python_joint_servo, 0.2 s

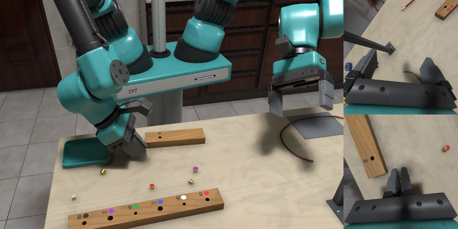R joints 6 34 113 30 24 78, 551 -242 25, 22 50 -84, 92 -40 0, 7. L joints -6 35 103 137 3 -29, 688 76 159, 69 -34 -64, -71 -45 -54, 94. Camera 1087 -343 514, -77 27 -58, 34 94 -1
right.servo_j([0.106, 0.585, 1.981, 0.528, 0.423, 1.362])
right.gripper.move(0.007)
left.servo_j([-0.099, 0.608, 1.792, 2.383, 0.047, -0.498])
left.gripper.move(0.094)

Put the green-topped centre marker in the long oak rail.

right.servo_j([0.094, 0.560, 1.984, 0.502, 0.439, 1.401])
right.gripper.move(0.005)
